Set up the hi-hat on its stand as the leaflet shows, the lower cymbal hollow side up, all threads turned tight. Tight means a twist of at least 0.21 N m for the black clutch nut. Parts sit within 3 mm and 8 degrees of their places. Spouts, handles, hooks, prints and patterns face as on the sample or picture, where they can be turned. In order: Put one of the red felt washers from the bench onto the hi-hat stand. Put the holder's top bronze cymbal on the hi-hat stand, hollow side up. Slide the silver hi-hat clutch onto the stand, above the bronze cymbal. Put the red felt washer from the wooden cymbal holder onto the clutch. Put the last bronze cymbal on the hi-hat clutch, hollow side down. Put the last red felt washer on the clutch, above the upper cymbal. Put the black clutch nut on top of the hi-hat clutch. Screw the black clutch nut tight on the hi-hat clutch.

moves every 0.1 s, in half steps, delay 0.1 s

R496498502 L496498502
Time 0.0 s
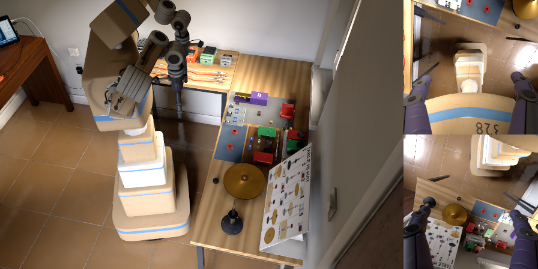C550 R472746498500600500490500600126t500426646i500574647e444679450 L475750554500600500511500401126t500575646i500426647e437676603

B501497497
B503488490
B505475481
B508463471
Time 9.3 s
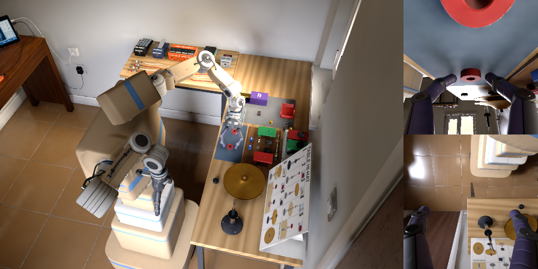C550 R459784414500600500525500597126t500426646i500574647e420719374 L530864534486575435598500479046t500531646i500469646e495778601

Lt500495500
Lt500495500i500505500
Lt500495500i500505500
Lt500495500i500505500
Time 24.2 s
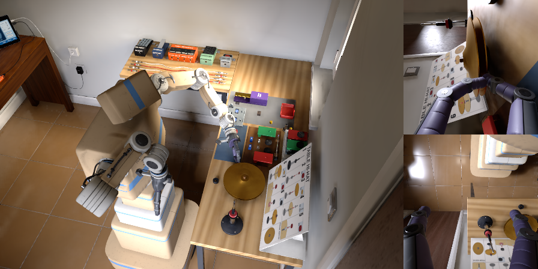C550 R459784414500600500525500597126t500426646i500574647e420720374 L539853502522517404496598517000t500526643i500517632e488805600

hold
hold
Lt500476492i500510493
hold
Lt500477492
Li500509494
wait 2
Li500508494
Li500507495
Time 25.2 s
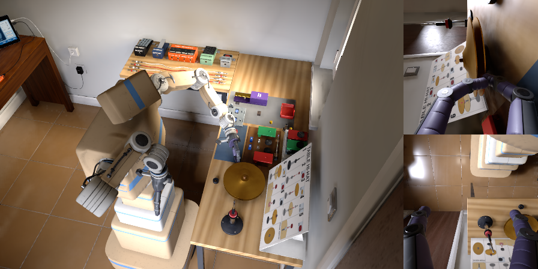C550 R459784414500600500525500597126t500426646i500574647e420720374 L539853502522517404496598517000t500526642i500519629e488805600

Li500506496
Lt500478493i500506497
Li500505498
hold
hold
hold
hold
Lt500479493
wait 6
Li500504498
hold
Lt500479494
Lt500480494i500504498
hold
hold
hold
hold
hold
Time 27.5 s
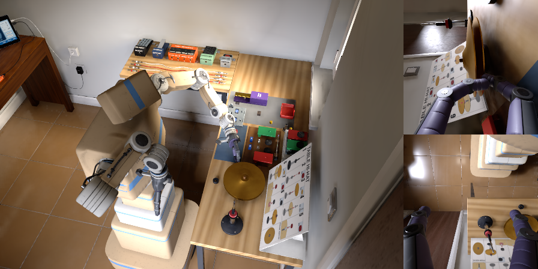C550 R459784414500600500525500597126t500426646i500574647e420720374 L539853502522517404497598517000t500525642i500519627e488805600

hold
hold
Li500504498
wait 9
Li500503498
Lt500481494
hold
Lt500482495i500504499
hold
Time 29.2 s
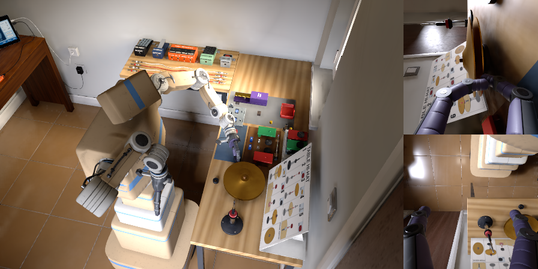C550 R459784414500600500525500597126t500426646i500574647e420720374 L539853502522517404497599517000t500523641i500518627e488805600

hold
Li500504499
Lt500483495
hold
hold
hold
hold
hold
hold
hold
hold
hold
hold
Li500503499
hold
hold
hold
Lt500484496
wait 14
L496486473503504501500t500486497i500501501
L495486476515504504500t500487498i500500502
L495488480523504507500t500485496i500502499
L492490484526504508500t500484495i500504498
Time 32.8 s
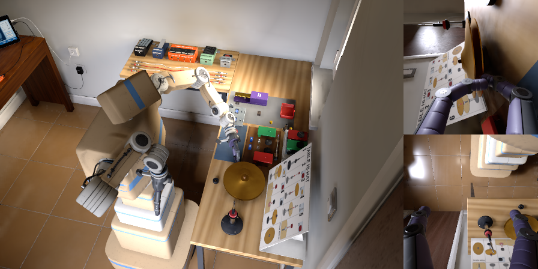C550 R459784414500600500526500597126t500426646i500574647e420720374 L539853502520526406495596526000t500523642i500517628e489800601

L493490490528502507500
L495488498529502506500
L495490504530502508500t500487496i500502500
L495492509532500507500t500494499i500496505
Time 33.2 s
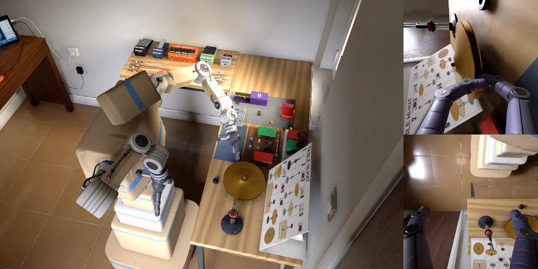C550 R459784413500600500526500597126t500426646i500574647e420719374 L538852501517546413491589546000t500522643i500516628e492793601

L494490512533500509500t500543506i500466517
L494490512532500507500t500542505i500466516
L496492511529500506500t500531503i500478510
L497494508524500504500t500504498i500497500e523468478
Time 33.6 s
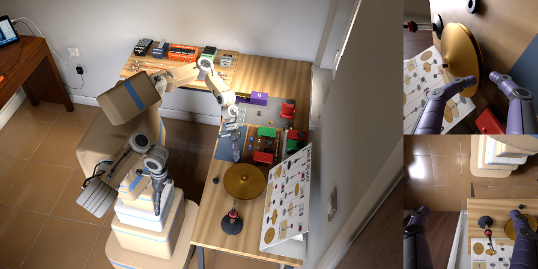C550 R459784414500600500525500597126t500426646i500574647e420719374 L537851504515568428486574566056t500559649i500487643e496786599

L497494504514502502500t500494499i500506497
L498494501505500502500t500494499i500507497
L498498501t500495500i500506499
L498498501500500500500t500496500i500506499
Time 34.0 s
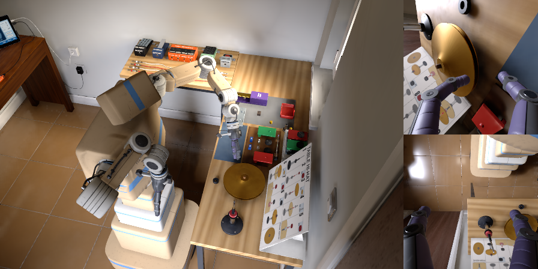C550 R459784413500600500525500597126t500426646i500574647e420719374 L537851505513572432485569570043t500553648i500493641e498783597

Lt500502499i500487506
L497496499t500489498i500486506
Lt500489498
Lt500488499i500495502
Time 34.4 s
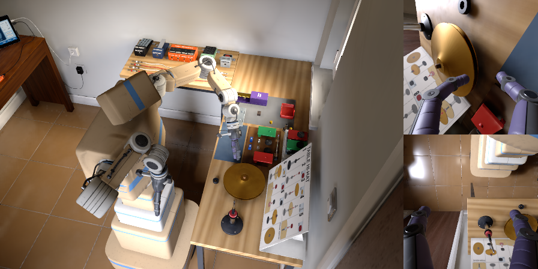C550 R459784414500600500525500597126t500426646i500574647e420719374 L537851505513572432485569571045t500546647i500484646e498783597

Lt500489499
Lt500488500
Lt500488500
Lt500488500
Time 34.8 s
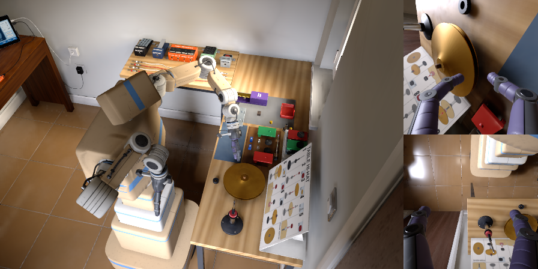C550 R459784413500600500525500597126t500426646i500574647e420719374 L537851505513572432485569570031t500530646i500482647e498783597

Lt500494499i500506498
Lt500485494i500524489
Lt500495500i500499500
L500502496t500493499i500506498
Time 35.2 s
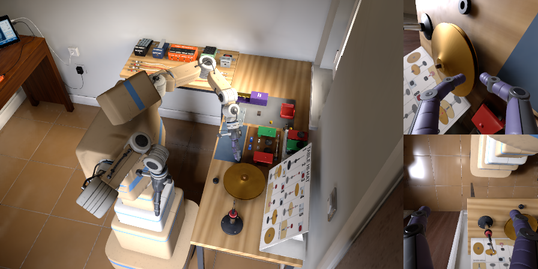C550 R459784413500600500525500597126t500426646i500574647e420719374 L537851505513572432485569570004t500516643i500495642e498783597

L503512488503500501500t500503503i500487505
L504518485504500500500
L506518484506498499500
L503512488
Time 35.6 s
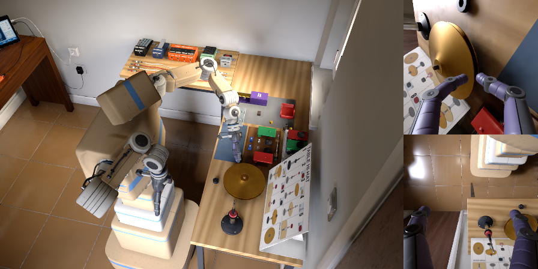C550 R459784413500600500525500597126t500426646i500574647e420719374 L538854503513573434485568572017t500518646i500484646e500785593

hold
hold
hold
hold
